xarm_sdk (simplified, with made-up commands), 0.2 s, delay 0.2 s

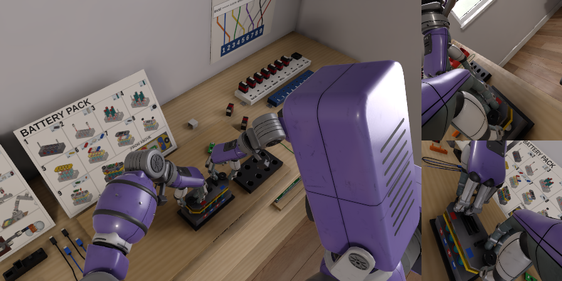R 477 -111 119, -1 -1 -100, 82 57 -1, 28, tips 15 25 125, 24 68 126, 6 68 125, -10 40 66. L 480 16 120, 0 1 -100, 29 96 2, 28, tips 15 -25 125, 24 -68 126, 6 -67 125, -10 -40 66. Base. Camera 108 333 889, 47 -49 -73, -70 -71 3
right.set_servo_cartesian([477.0, -110.9, 119.1, -179.2, 0.3, 124.7])
right.set_gripper_position(245)
right.move_thumb(14.9, 25.3, 124.6)
right.move_index(23.9, 68.0, 125.7)
right.move_middle(6.1, 67.9, 125.1)
right.move_ring(-9.8, 40.4, 65.9)
left.set_servo_cartesian([480.0, 15.6, 120.1, 179.1, 0.0, 163.1])
left.set_gripper_position(244)
left.move_thumb(14.8, -25.4, 124.7)
left.move_index(24.0, -68.4, 125.8)
left.move_middle(6.0, -67.5, 125.3)
left.move_ring(-9.7, -40.1, 65.7)
base.move(0.0, 0.0, 0.0)

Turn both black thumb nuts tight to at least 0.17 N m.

right.set_servo_cartesian([479.2, -111.4, 119.8, -179.7, 0.0, 167.5])
right.set_gripper_position(244)
right.move_thumb(15.2, 24.7, 124.6)
right.move_index(23.9, 67.9, 125.7)
right.move_middle(6.1, 67.8, 125.1)
right.move_ring(-9.8, 40.4, 66.0)
left.set_servo_cartesian([478.8, 14.7, 120.6, 179.8, 0.1, 208.0])
left.move_thumb(14.9, -25.2, 124.7)
left.move_index(23.9, -68.5, 125.8)
left.move_middle(6.0, -68.3, 125.3)
left.move_ring(-9.7, -40.4, 65.1)
